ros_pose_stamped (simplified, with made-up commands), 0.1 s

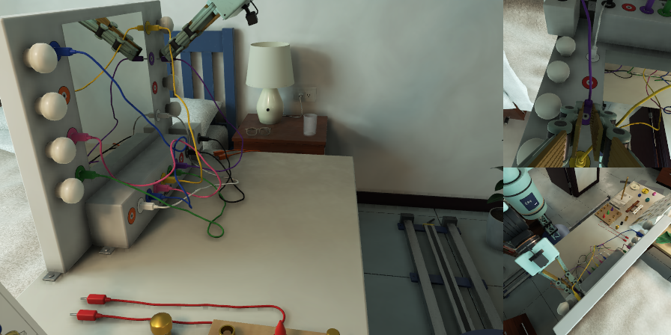R 969 -153 328, 77 -1 -63, 1 100 -1, 12. Camera 585 869 479, 17 -90 -41, -98 -17 -2
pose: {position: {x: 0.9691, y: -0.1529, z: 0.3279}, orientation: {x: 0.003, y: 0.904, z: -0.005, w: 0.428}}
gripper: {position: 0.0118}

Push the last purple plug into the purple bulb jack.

pose: {position: {x: 0.9710, y: -0.1525, z: 0.3279}, orientation: {x: 0.003, y: 0.904, z: -0.005, w: 0.428}}
gripper: {position: 0.0001}
